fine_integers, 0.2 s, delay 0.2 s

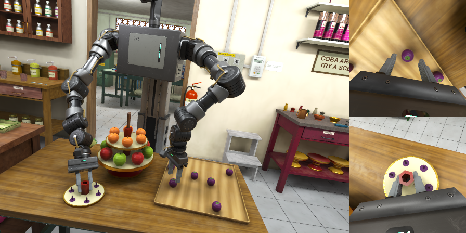R 621 -11 30, 48 46 -74, 69 -72 0, 29. L 426 304 61, 0 0 -100, -72 -69 0, 59. Base. Camera 1208 440 578, -94 -20 -29, -25 96 13
62117,-1068,2952,-25100,-10116,-9646,2861,42591,30428,6138,28881,-12347,28,5903,0,0,0

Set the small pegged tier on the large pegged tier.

61783,-1016,7637,-24856,-10528,-9532,0,42596,30422,6134,28881,-12346,23,5903,-15,2,0
